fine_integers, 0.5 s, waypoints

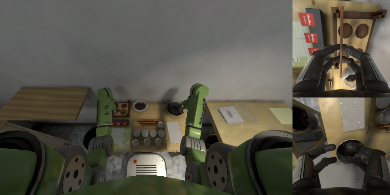R 458 -306 158, -1 0 -100, 8 100 0, 22, tips 18 -19 131, 18 19 131, -18 19 131, -18 -19 131. L 501 267 100, 7 1 -100, 100 1 7, 0, tips 18 7 146, 18 -8 146, -18 -8 146, -18 8 146. Base. Head 0 55. Camera 108 0 851, 57 0 -82, 0 -100 0
45834,-30597,15832,-1302,-31319,-45,2241,1842,-1923,13082,1842,1918,13060,-1842,1917,13060,-1842,-1918,13059,50079,26710,9997,21800,22054,900,0,1843,721,14591,1842,-807,14628,-1842,-788,14574,-1842,753,14571,0,0,0,-24,9591

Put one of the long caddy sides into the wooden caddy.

45687,-30622,15910,-1304,-31335,-54,2257,1842,-1922,13080,1842,1961,13061,-1842,1961,13061,-1842,-1961,13061,47792,26702,9019,20997,21247,3044,48,1843,-2214,12652,1842,3392,11331,-1842,3210,11476,-1842,-3237,11475,-9,16,-2,-26,9590
